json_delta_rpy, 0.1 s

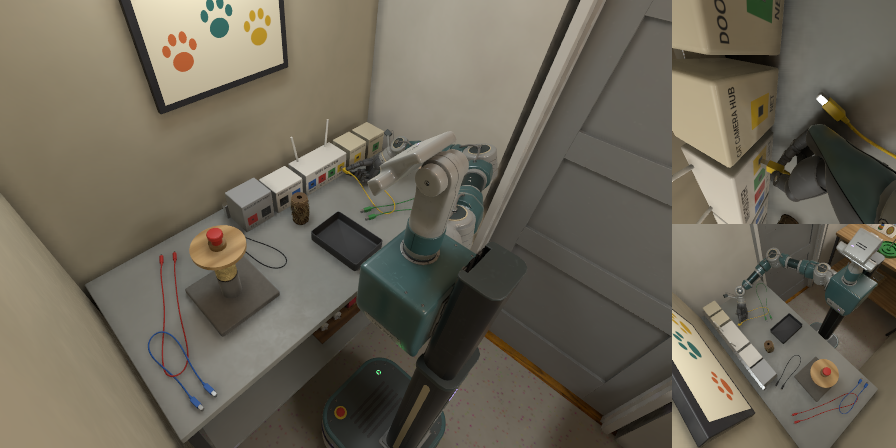R 599 -384 46, 55 83 -6, 14 -16 -98, 0, tips 19 36 124, 17 58 125, 6 45 63, -10 42 56, -22 42 51. Base. Camera -169 475 961, 48 -50 -73, -70 -71 2

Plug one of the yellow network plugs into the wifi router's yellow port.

{"arm": {"position": {"x": 1.1, "y": 0.1, "z": 0.7}}}
